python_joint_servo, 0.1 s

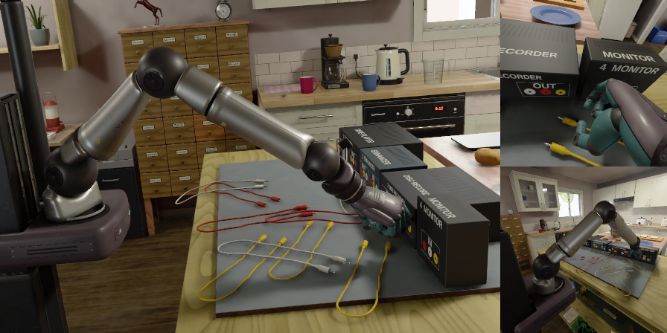R joints 28 52 15 72 23 18 -11, 741 -135 63, 17 39 -91, 92 -39 0, 11, tips 17 28 106, 18 65 108, 7 44 75, -10 40 66, -22 39 59. Torso joints 706. Base. Camera 437 -1214 547, 2 96 -28, 100 -4 -8
arm.servo_j([0.487, 0.915, 0.270, 1.260, 0.407, 0.322, -0.189])
arm.gripper.move(0.011)
arm.move_thumb(0.017, 0.028, 0.106)
arm.move_index(0.018, 0.065, 0.108)
arm.move_middle(0.007, 0.044, 0.075)
arm.move_ring(-0.010, 0.040, 0.066)
arm.move_little(-0.022, 0.039, 0.059)
torso.move(0.706)
base.move(0.000, 0.000, 0.000)

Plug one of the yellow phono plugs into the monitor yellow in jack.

arm.servo_j([0.489, 0.971, 0.297, 1.252, 0.409, 0.279, -0.215])
arm.move_little(-0.021, 0.039, 0.059)
